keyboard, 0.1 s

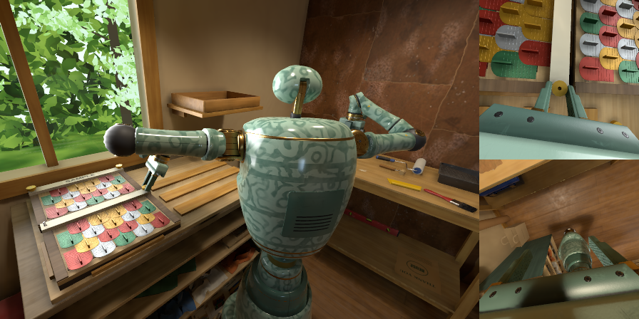R 584 326 1072, -1 100 0, 65 1 -76, 110. L -363 483 781, -41 86 -31, -61 0 79, 28. Base. Camera 567, 2 40 92, 100 -6 0

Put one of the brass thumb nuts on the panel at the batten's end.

L> d1 x28
